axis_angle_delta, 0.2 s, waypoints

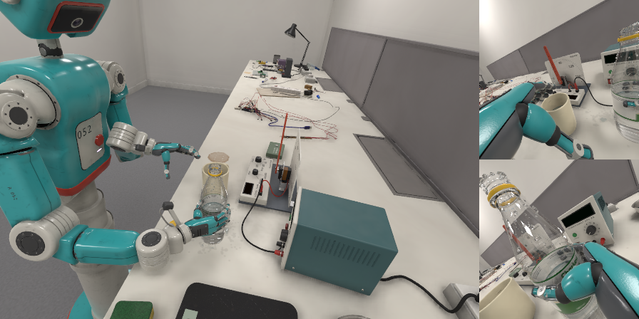R 402 -52 99, 8 100 -2, 100 -8 5, 52, tips 14 0 82, 13 63 82, 3 62 83, -8 63 80, -19 69 67. L 304 28 141, 65 -24 -72, -64 -69 -33, 63, tips 10 16 77, 14 -77 78, 3 -78 78, -8 -78 76, -18 -75 63. Camera 483 -479 493, -6 85 -52, 99 12 8

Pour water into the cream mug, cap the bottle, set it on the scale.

right position: 0.0 -0.1 0.0; rotation: 0.10 0.99 0.08 0.1; gripper: 3.8; thumb: 0.1 4.6 -1.4; index: 0.0 -2.7 -0.3; middle: 0.0 -1.8 -0.3; ring: 0.0 -0.6 0.0; little: 0.0 0.0 0.0
left position: -0.5 -1.4 -0.3; rotation: 0.49 0.61 -0.62 8.9; thumb: 0.0 0.1 0.0; middle: 0.0 0.0 0.1; ring: 0.0 0.0 0.0; little: 0.0 0.0 0.0
